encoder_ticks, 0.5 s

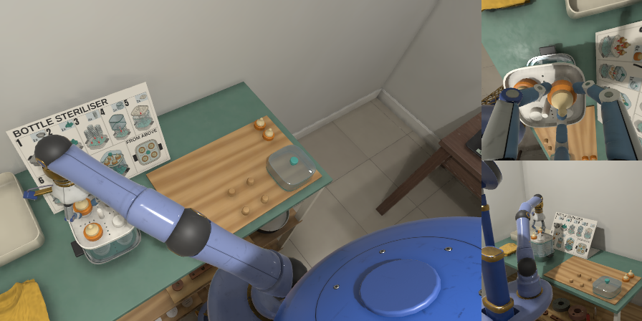R joints -53 46 -38 51 27 90 66, 525 348 207, 0 0 -100, 75 -66 0, 39, tips 0 -27 146, 23 14 146, -25 15 146. Torso joints 515. Base. Camera 4 348 1111, 38 -42 -82, -57 -81 14
1444,2575,1614,2624,2352,3067,2800,39,0,-27,146,23,14,146,-25,15,146,515,0,0,2048

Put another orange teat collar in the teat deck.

1433,2581,1617,2665,2348,3026,2795,25,0,-6,137,-3,-3,131,2,-1,131,515,0,0,2048
